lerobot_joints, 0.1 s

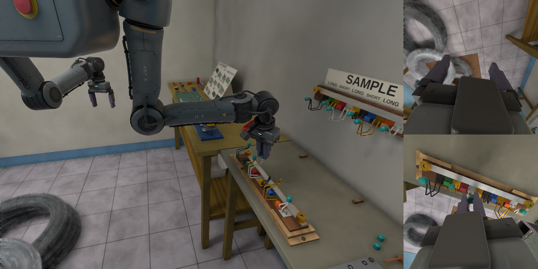R joints 3 -13 72 110 3 -88 -39, 203 -571 959, 16 -13 -98, -61 -79 0, 15. L joints 14 -4 8 89 -24 -104 17, 505 238 1001, 0 0 -100, 0 -100 0, 94. Torso joints 637. Base. Camera -493 -440 1387, 88 13 -46, 15 -99 0
{"right_j1.pos": 3.1, "right_j2.pos": -13.4, "right_j3.pos": 72.3, "right_j4.pos": 109.9, "right_j5.pos": 3.1, "right_j6.pos": -88.1, "right_j7.pos": -38.9, "right_grip.pos": 16, "left_j1.pos": 14.0, "left_j2.pos": -4.0, "left_j3.pos": 7.5, "left_j4.pos": 89.4, "left_j5.pos": -24.2, "left_j6.pos": -103.9, "left_j7.pos": 17.3, "left_grip.pos": 100, "t1.pos": 637.5, "forward.pos": 0.0, "left.pos": 0.0, "turn_left.pos": 0.0}

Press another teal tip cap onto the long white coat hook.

{"right_j1.pos": 3.1, "right_j2.pos": -13.4, "right_j3.pos": 72.4, "right_j4.pos": 109.9, "right_j5.pos": 3.1, "right_j6.pos": -88.1, "right_j7.pos": -38.9, "right_grip.pos": 0, "left_j1.pos": 13.9, "left_j2.pos": -4.0, "left_j3.pos": 7.5, "left_j4.pos": 89.4, "left_j5.pos": -24.2, "left_j6.pos": -103.9, "left_j7.pos": 17.3, "left_grip.pos": 100, "t1.pos": 637.5, "forward.pos": 0.0, "left.pos": 0.1, "turn_left.pos": 0.0}
